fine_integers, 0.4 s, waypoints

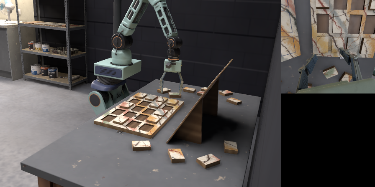R 413 -99 83, 1 -1 -100, -96 -27 0, 91. Base. Camera 873 -1581 599, -38 86 -33, 91 42 4
41267,-9864,8317,24968,-18975,228,9119,0,0,0

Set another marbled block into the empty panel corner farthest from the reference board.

39827,4303,5728,26744,-16404,46,9117,-17,22,0
